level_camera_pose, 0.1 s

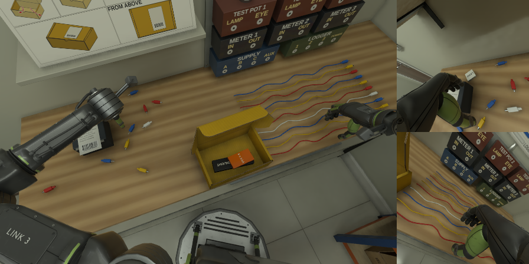R 455 614 310, 1 100 0, -27 0 96, 57, tips 15 10 124, 21 83 125, 4 83 125, -12 84 122, -28 86 109. L -309 604 341, 0 100 0, 83 0 -56, 78, tips 15 0 125, 21 -94 125, 4 -93 125, -12 -94 122, -28 -95 107. Base. Camera 1539, -1 90 43, 100 1 0
R614654327501600500473500596057t500500500i500500500m500500500r500500500l500500500 L423651335500600500583500444078t500500500i500500500m500500500r500500500l500500500 B500500500

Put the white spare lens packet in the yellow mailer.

R614654329501600500473501596057t500501500r500499500 L423652337500600500583500444079i500499500
